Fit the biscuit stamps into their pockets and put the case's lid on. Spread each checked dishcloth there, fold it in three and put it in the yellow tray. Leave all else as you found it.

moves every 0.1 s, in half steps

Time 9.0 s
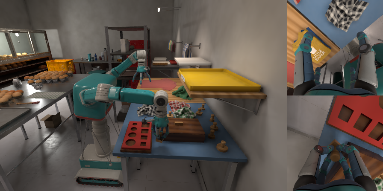C522 R519619406500600499539501592013t500487623i513500623m500513623r487500623e449565423 L493583544500600500492500400126t500573623i573500623m500427623r427500623e475545613

R447494530501468498500
R444496531503466500500
R444496531502468501500
R445500529500472500500
R448506529500478500500
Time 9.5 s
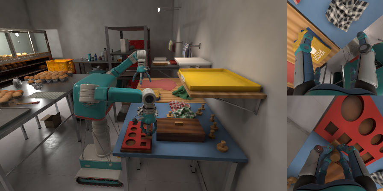C522 R504620414501600500512500599013t500487623i513500623m500513623r487500623e433561414 L494583544500600500492500400126t500573623i573500623m500427623r427500623e475545613

R456514525500488500500
R468516519
R483510510
R495502504502500501500
hold
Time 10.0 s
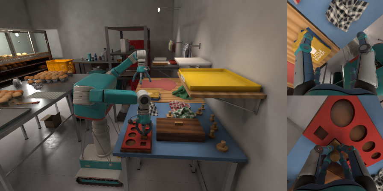C522 R499623418501600500508500600013t500487623i513500623m500513623r487500623e427562411 L494583544500600500492500400126t500573623i573500623m500427623r427500623e475545613

hold
hold
R498498499
R498502499
R498504499499502502500
R499506502
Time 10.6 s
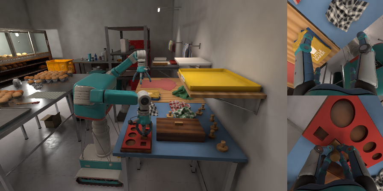C522 R499624418500600500509500600013t500487623i513500623m500513623r487500623e427562411 L494583544500600500492500400126t500573623i573500623m500427623r427500623e475545613

R499508502500502500500
R497508500
R498506499
R499506502
R499508502
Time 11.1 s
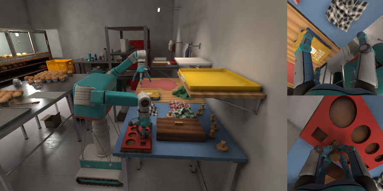C522 R499627418500600500510500600013t500487623i513500623m500513623r487500623e428563411 L494583544500600500492500400126t500573623i573500623m500427623r427500623e475545613

R497508500
R498506499
R498508499t500513493i481500489m500479488r519500489
R498498499t500515491i477500486m500476485r522500486
Rt500516490i476500485m500475484r523500485
hold
